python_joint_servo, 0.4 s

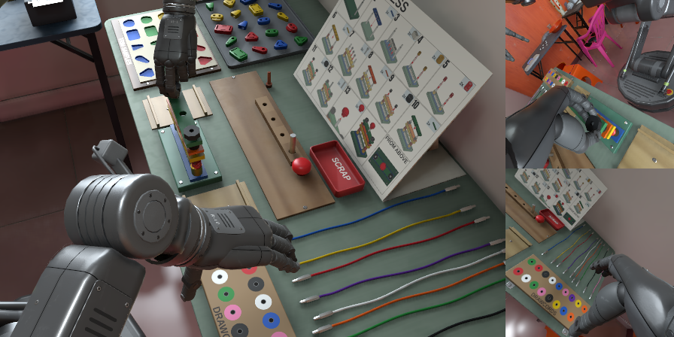R joints 126 73 -94 128 -96 74 -137, 438 -255 246, 0 0 -100, 97 25 0, 96, tips 15 -12 123, 21 106 124, 4 106 125, -13 107 122, -28 104 102. L joints 106 60 -96 97 129 -80 -80, 443 243 139, 0 0 -100, 39 92 0, 21, tips 16 -28 124, 24 -65 125, 6 -64 125, -10 -43 56, -22 -42 51. Torso joints 176. Camera 377 -574 784, 18 65 -74, 96 -28 -1
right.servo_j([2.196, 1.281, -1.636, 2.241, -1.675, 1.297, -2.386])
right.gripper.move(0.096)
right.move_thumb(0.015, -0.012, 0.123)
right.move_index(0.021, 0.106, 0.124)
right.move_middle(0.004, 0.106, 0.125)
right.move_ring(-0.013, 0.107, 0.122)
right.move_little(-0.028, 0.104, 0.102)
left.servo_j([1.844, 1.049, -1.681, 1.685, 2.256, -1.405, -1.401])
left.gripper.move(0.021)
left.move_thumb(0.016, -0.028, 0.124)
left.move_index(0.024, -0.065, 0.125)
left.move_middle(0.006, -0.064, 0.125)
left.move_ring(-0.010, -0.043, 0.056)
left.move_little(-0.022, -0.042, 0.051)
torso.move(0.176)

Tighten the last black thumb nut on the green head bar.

right.servo_j([2.203, 1.281, -1.631, 2.242, -1.669, 1.303, -2.386])
left.servo_j([1.838, 0.873, -1.670, 1.544, 2.253, -1.737, -1.848])
left.gripper.move(0.006)
left.move_thumb(0.017, -0.060, 0.111)
left.move_index(0.021, -0.048, 0.119)
left.move_middle(0.006, -0.047, 0.117)
left.move_ring(-0.010, -0.043, 0.055)
torso.move(0.174)
